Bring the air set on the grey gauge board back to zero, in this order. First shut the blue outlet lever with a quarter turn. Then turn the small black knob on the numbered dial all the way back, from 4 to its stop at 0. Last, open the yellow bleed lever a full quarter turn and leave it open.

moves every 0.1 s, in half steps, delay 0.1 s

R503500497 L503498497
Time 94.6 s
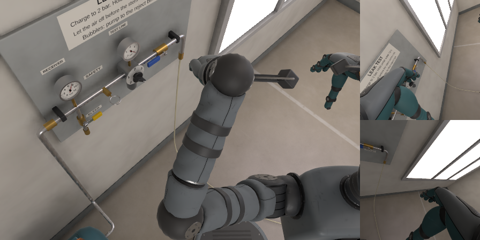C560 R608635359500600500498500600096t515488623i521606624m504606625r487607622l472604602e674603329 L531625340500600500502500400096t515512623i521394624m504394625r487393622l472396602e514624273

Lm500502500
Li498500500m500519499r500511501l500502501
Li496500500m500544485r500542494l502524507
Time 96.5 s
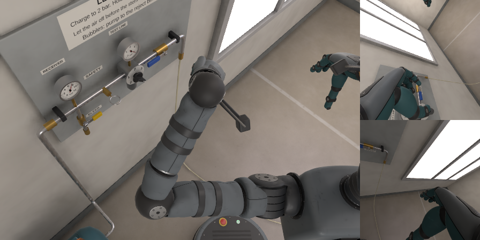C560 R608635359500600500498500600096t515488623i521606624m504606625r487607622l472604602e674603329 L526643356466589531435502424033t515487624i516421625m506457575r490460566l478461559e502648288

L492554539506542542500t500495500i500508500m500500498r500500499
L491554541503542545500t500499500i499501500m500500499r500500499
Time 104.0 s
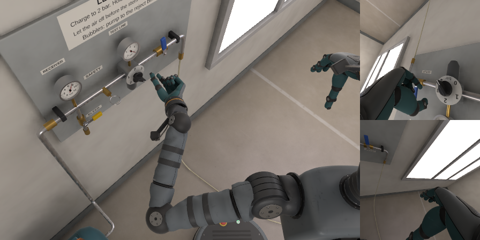C560 R608635359500600500498500600096t515488623i521606624m504606625r487607622l472604602e674603329 L496683392442483580448432448016t515475624i516431625m506456574r490460565l479461559e511692277

L480510483451504558500
L501494498430502570500
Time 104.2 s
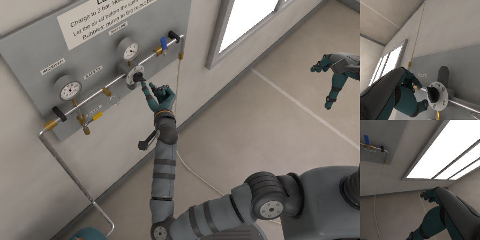C560 R608635358500600500498500600096t515488623i521606624m504606625r487607622l472604602e674603329 L492687388447483583457421456018t515476624i515430625m506457575r490460566l479461560e507684276

L504492501428500572500
L503492499452498548500
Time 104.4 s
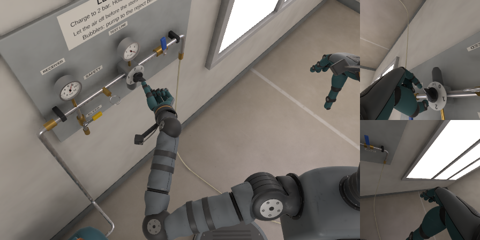C560 R608635359500600500498500600096t515488623i521606624m504606625r487607622l472604602e675604329 L492687389451493587482403482018t515476624i515430625m506457575r490460566l479461560e503674283

L501494496484498518500
hold
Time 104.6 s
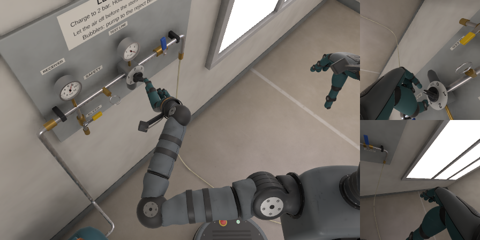C560 R608635359500600500498500600096t515488623i521606624m504606625r487607622l472604602e674604329 L492687389451499587496400496018t515476624i515430625m506457575r490460566l479461560e502671285

L501498496500500500500
hold
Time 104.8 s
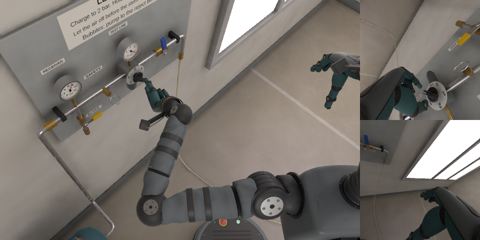C560 R608635359500600500498500600096t515488623i521606624m504606625r487607622l472604602e674603329 L492687389451499587496400496018t515476624i515430625m506457575r490460566l479461560e502671285

L504498499
L515490507
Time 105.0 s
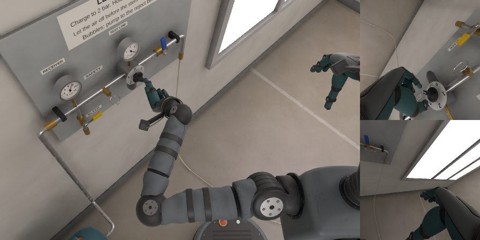C560 R608635359500600500498500600096t515488623i521606624m504606625r487607622l472604602e674603329 L492687389451499587496400497018t515476624i515430625m506457575r490460566l479461560e502671286

L526476517499498502500
L538464533496496505500
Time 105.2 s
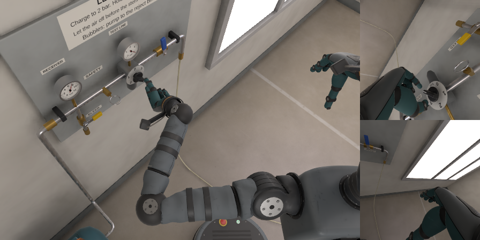C560 R608635359500600500498500600096t515488623i521606624m504606625r487607622l472604602e674603329 L493685390451499587497400497018t515476624i515430625m506457575r490460566l479461560e501667289

L546452548496496505500
L545446556498494506500
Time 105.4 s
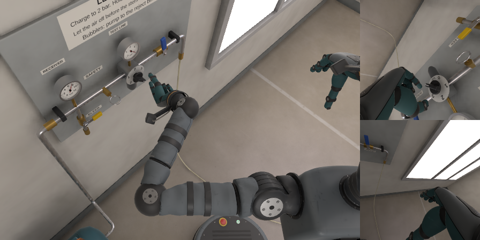C560 R608635359500600500498500600096t515488623i521606624m504606625r487607622l472604602e674603329 L498681395450499587499400498018t515476624i515430625m506457575r490460566l479461560e501658297

L542446561496494507500
L532448566496496507500
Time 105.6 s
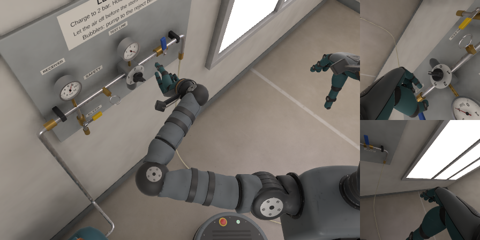C560 R608635359500600500498500600096t515488623i521606624m504606625r487607622l472604602e674603329 L502675402448499585501400499018t515476624i515430625m506457575r490460566l479461560e504647307

L520452569496496507500
L501468559
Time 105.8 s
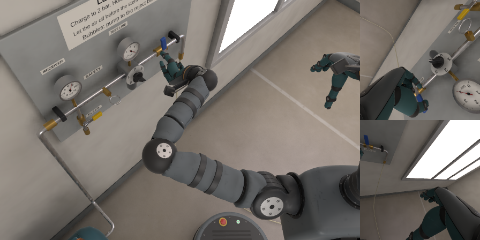C560 R608635359500600500498500600096t515488623i521606624m504606625r487607622l472604602e674603329 L505669410446499584504400501018t515476624i515430625m506457575r490460566l479461560e508639315

L483486543
L482496526
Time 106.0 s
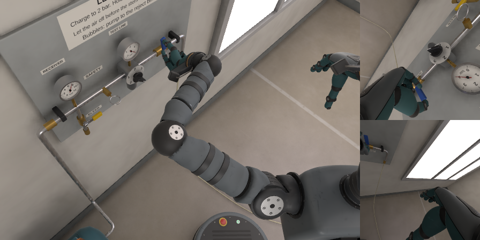C560 R608635359500600500498500600096t515488623i521606624m504606625r487607622l472604602e674603329 L504667416445499584505400502018t515476624i515430625m506457575r490460566l479461560e511636319

L490498518
L507494517
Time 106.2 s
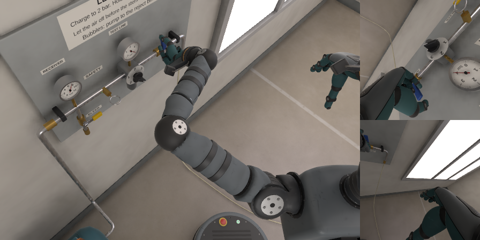C560 R608635359500600500498500600096t515488623i521606624m504606625r487607622l472604602e674603329 L501667419445499584505400502018t515476624i515430625m506457575r490460566l479461560e512636320

L524488516e515496526
L527488515
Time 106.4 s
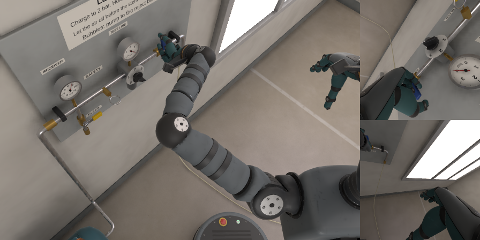C560 R608635359500600500498500600096t515488623i521606624m504606625r487607622l472604602e674603329 L502666421445499584505400502018t515476624i515430625m506457575r490460566l479461560e513635322

L529490515
L532490518
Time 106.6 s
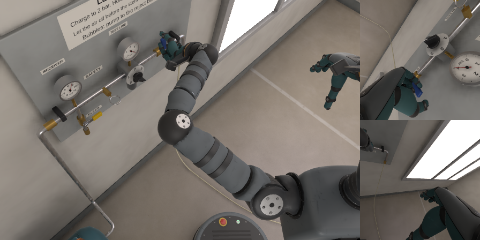C560 R607635358500600500498500600096t515488623i521606624m504606625r487607622l472604602e675603329 L503666421444500583505400503019t515476624i517428626m506457575r490460566l479461560e514635324

L535490521
L535492517i498503499
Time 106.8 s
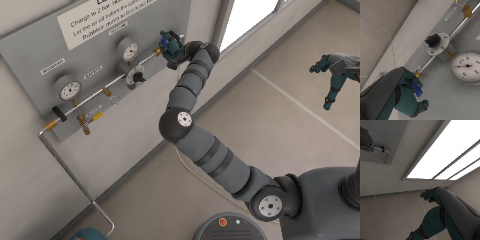C560 R607635358500600500498500600096t515488623i521606624m504606625r487607622l472604602e675604329 L504665423444500583505400503019t515476624i517429626m506457575r490460566l479461560e516634326

L526494510i497503499
Li496503499
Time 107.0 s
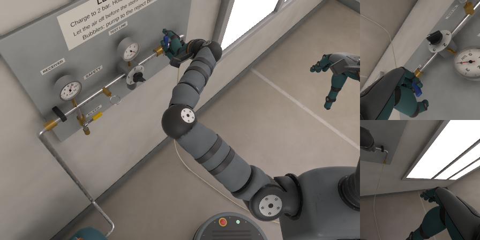C560 R608635359500600500498500600096t515488623i521606624m504606625r487607622l472604602e675604329 L505665423444500583506400504018t515476624i518429626m506457575r490460566l479461560e516634327

Li495503499
hold
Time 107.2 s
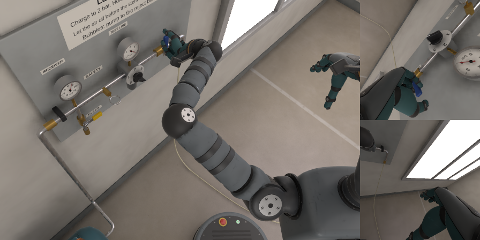C560 R608635358500600500498500600096t515488623i521606624m504606625r487607622l472604602e675604329 L505665423444500583506400504019t515476624i518429626m506457575r490460566l479461560e516634327

L509496497i495504499
L497500484i495504499
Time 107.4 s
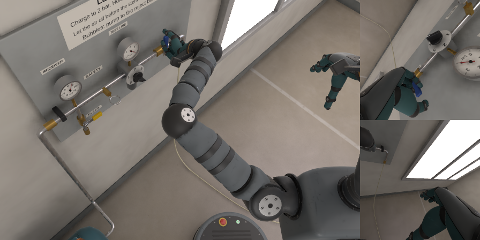C560 R608635359500600500498500600096t515488623i521606624m504606625r487607622l472604602e676604329 L505665423444500583506400504019t515476624i517429626m506457575r490460566l479461560e516634326

R503500497 L504500466i495504499
L523498446
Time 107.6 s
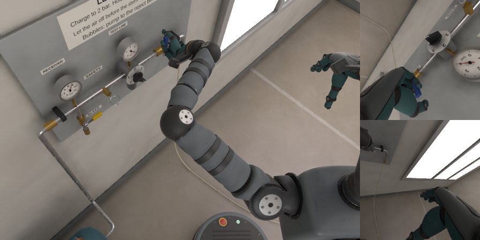C560 R609635359500600500498500600096t515488623i521606624m504606625r487607622l472604602e676604329 L504666422445499584506400503017t515476624i515431625m506457575r490460566l479461560e513635323

L514514427503502497500i497501500
L489536415504502495500i499499500
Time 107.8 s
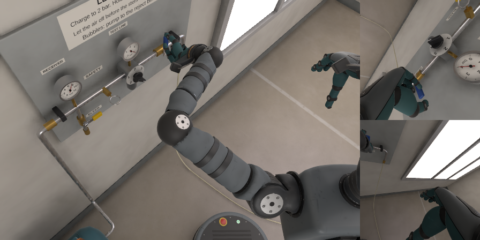C560 R609635359500600500498500600096t515488623i521606624m504606625r487607622l472604602e675603329 L508666416446499584506400502017t515476624i515432625m506457575r490460566l479461560e510637317

L470550415504504493500i500498500
L463556424504504493500
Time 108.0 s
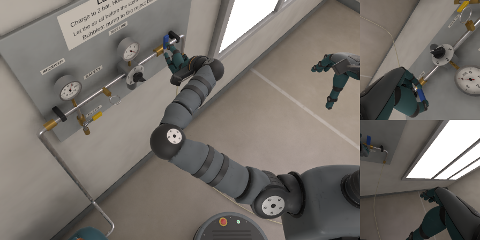C560 R608635358500600500498500600096t515488623i521606624m504606625r487607622l472604602e674603329 L505671406447499585503400501017t515476624i514431625m506457575r490460566l479461560e504645307

L461556431504504493500
L458554439504504493500
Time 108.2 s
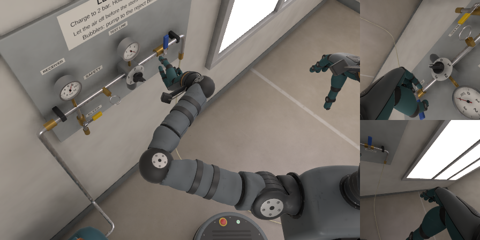C560 R607635358500600500498500600096t515488623i521606624m504606625r487607622l472604602e674603329 L500677398448499586500400499018t515476624i515430625m506457575r490460566l479461560e501657297

L460546452504504495500e502586434
L466534468503502497500
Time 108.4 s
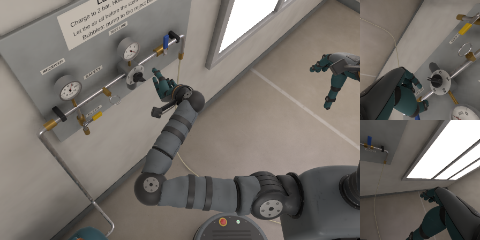C560 R608635359500600500498500600096t515488623i521606624m504606625r487607622l472604602e675603329 L496683392450499587497400497018t515476624i515430625m506457575r490460566l479461560e501667289

L479518481
L492504491500500500500
